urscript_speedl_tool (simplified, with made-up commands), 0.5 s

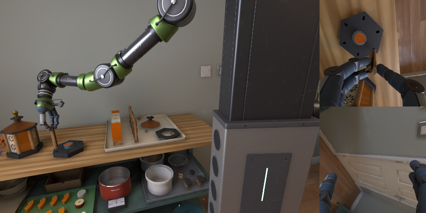R 550 240 1068, 9 53 84, 6 -84 53, 126, tips 0 -75 146, 12 74 147, -12 74 147. L -546 324 794, 1 100 3, -2 3 -100, 9, tips 0 14 144, 12 -13 146, -12 -12 146. Base. Camera 487, -1 29 96, 100 3 0

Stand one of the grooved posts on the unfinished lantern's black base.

right: speedl(in_tool([0.000, 0.000, 0.000, 0.00, 0.00, 0.00]), a=5)
right: rq_move(0)
right: set_thumb([0.000, 0.000, 0.000])
right: set_index([0.000, 0.000, 0.000])
right: set_middle([0.000, 0.000, 0.000])
left: speedl(in_tool([0.000, 0.002, 0.008, 0.00, 0.00, 0.00]), a=5)
left: rq_move(255)
left: set_thumb([0.000, 0.000, 0.000])
left: set_index([0.000, 0.000, 0.000])
left: set_middle([0.000, 0.000, 0.000])
set_base([0.000, 0.000, 0.000])
